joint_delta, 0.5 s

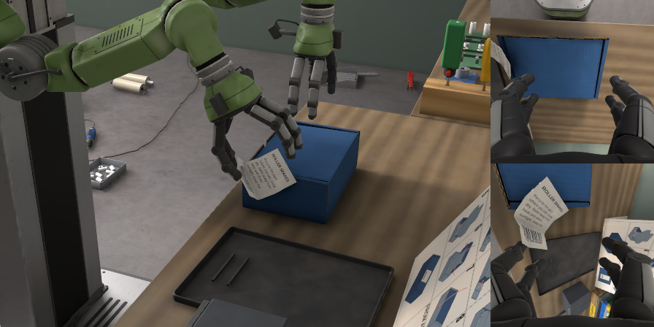R joints -9 -45 75 87 27 -101 39, 495 -151 900, 53 1 -85, 85 1 53, 112, tips 18 -74 140, 18 54 147, -18 53 147, -18 -53 147. L joints -16 -11 91 31 55 -142 -19, 506 79 921, 1 -1 -100, -1 100 -1, 116, tips 18 66 147, 18 -66 147, -18 -66 147, -18 66 147. Torso joints 674. Base. Camera 835 -1090 1409, -33 82 -46, 93 38 1

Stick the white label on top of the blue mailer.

R500499500501499501500514t500496505i500521499m500521499r500479499 L500509498490507489507510t500508500i500492500m500492500r500509500 B500500500
